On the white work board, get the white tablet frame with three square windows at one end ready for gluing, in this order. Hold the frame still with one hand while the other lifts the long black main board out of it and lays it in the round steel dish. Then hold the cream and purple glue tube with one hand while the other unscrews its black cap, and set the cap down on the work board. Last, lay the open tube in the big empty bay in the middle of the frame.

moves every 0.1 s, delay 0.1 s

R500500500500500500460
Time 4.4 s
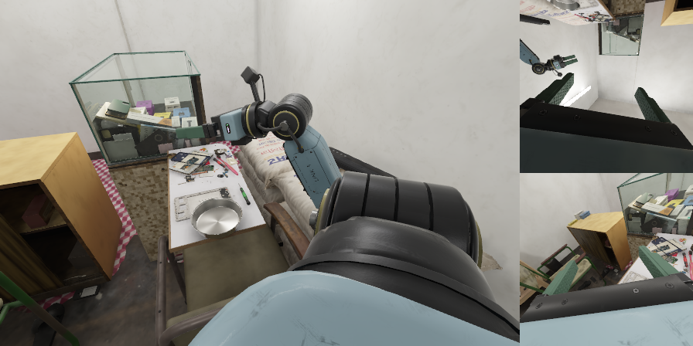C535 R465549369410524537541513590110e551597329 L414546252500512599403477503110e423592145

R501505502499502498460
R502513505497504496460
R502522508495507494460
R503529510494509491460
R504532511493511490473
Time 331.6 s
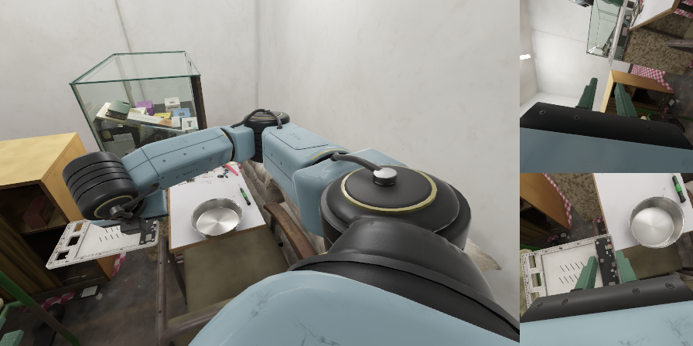C535 R436590331485583553596500528035e496547356 L409589285472500596500600500032e467617178

R486497459e459476482
R489497467e468478484
R491498476e477482487
R496500488
hold
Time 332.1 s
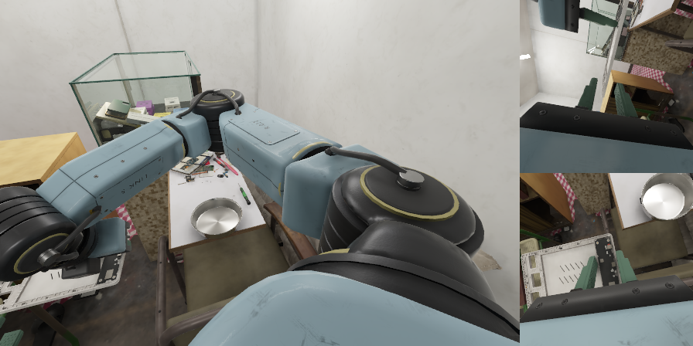C535 R431589316485584553596500528035e481536348 L409589285472500596500600500032e468617178

R500500500
hold
L499500502
L497500510
L495500519
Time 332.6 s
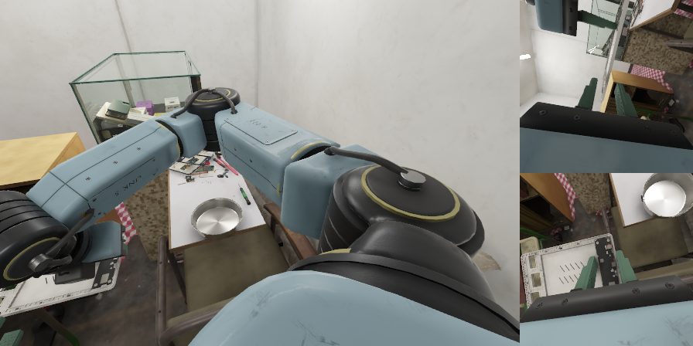C535 R431589315485584552596500528035e481536349 L409589286472500596500600500032e467617180

L492501525
L491501528
L491501528
L492501528
L493501524
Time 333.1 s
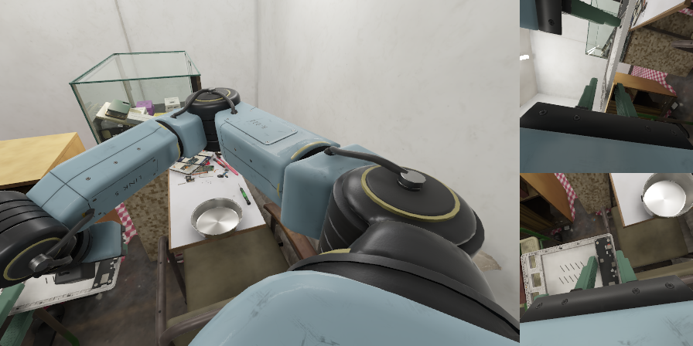C535 R431589315485584552596500528035e481536348 L404589301472500596500600500032e462614193

L495501518
L497501510500500499500
hold
hold
L500500499500500500467
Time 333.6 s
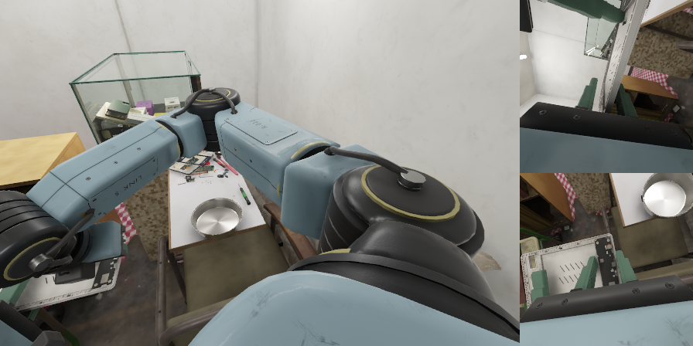C535 R431589315485584552596500528035e481536349 L403589307472500596501600500032e460613197

hold
hold
hold
hold
hold
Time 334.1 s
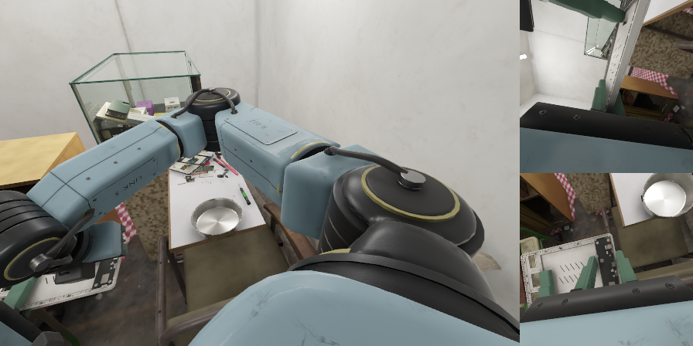C535 R431589315484584552596501528035e481536349 L403589307472500596501600500005e460613197

hold
hold
R500500500500500500515
hold
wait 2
R500492500500500500474e501490501
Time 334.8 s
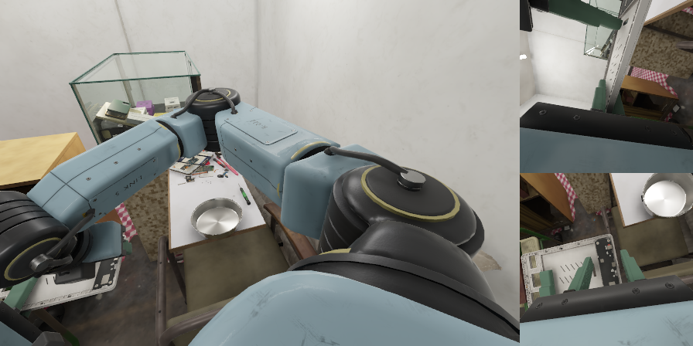C535 R431589315484584552596501528050e481536349 L403590307472500596501600500005e460613197

R500479500500499499500e501474500
R500477499499494498500e505467501
R500487499498488497500e510476504
R500496500498484496500e511490505
R499499499498482495500e512496507
